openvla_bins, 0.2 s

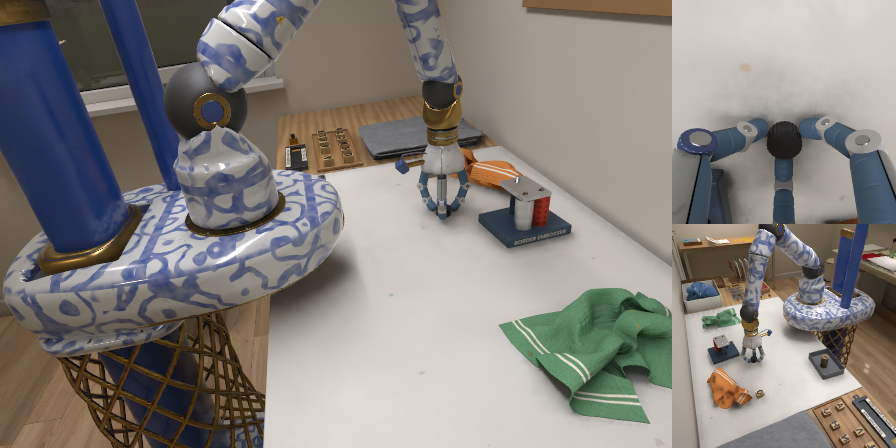R 231 -36 910, 13 87 48, 25 -50 83, 33, tips 0 -25 147, 21 12 147, -22 12 147. Base. Camera 463, -13 -86 -49

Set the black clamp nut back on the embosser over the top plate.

128 128 128 128 128 128 24 128 130 128 126 127 128 130 127 128 128 128 128
